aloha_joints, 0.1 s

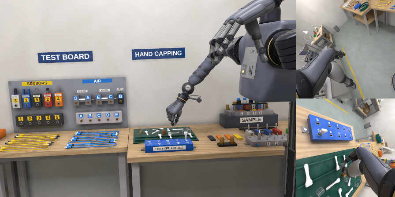R joints 45 99 -93 103 106 -11 -61, 346 -533 92, 10 -32 -94, 75 65 -14, 1, tips 15 35 124, 16 58 125, 7 45 63, -10 42 56, -22 42 51. L joints 68 122 -30 139 112 -73 29, 291 365 485, 0 0 -100, -100 0 0, 96, tips 15 12 123, 21 -106 124, 4 -106 125, -13 -107 122, -28 -104 102. Torso joints 807. Base. Camera 519 995 505, -2 -99 -17, -100 2 -4
[1.186, 2.129, -0.517, 2.425, 1.960, -1.282, 0.510, 1.00, 0.015, 0.012, 0.123, 0.021, -0.106, 0.124, 0.004, -0.106, 0.125, -0.013, -0.107, 0.122, -0.028, -0.104, 0.102, 0.793, 1.722, -1.622, 1.806, 1.845, -0.184, -1.060, 0.01, 0.015, 0.035, 0.124, 0.016, 0.058, 0.125, 0.007, 0.045, 0.063, -0.010, 0.042, 0.056, -0.022, 0.042, 0.051, 0.807, 0.000, 0.000, 0.000]

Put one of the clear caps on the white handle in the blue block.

[1.187, 2.129, -0.517, 2.426, 1.960, -1.282, 0.510, 1.00, 0.015, 0.012, 0.123, 0.021, -0.106, 0.124, 0.004, -0.106, 0.125, -0.013, -0.107, 0.122, -0.028, -0.104, 0.102, 0.782, 1.751, -1.598, 1.912, 1.772, -0.242, -1.124, 0.00, 0.016, 0.043, 0.122, 0.017, 0.050, 0.123, 0.006, 0.044, 0.063, -0.010, 0.043, 0.056, -0.022, 0.042, 0.051, 0.807, 0.000, 0.000, 0.000]
